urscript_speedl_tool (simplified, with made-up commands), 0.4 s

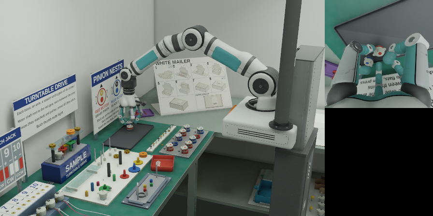R -162 829 2035, 0 100 0, -100 1 3, 41, tips 0 -28 147, 26 -8 109, 17 23 147, -17 23 146, -26 -8 109. Camera 885, 0 35 94, 100 0 0

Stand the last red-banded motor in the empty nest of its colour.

speedl(in_tool([0.001, 0.002, 0.056, 0.00, 0.00, 0.00]), a=5)
rq_move(189)
set_thumb([0.000, 0.000, 0.000])
set_index([0.000, 0.000, 0.000])
set_middle([0.000, 0.000, 0.000])
set_ring([0.000, 0.000, 0.000])
set_little([0.000, 0.000, 0.000])
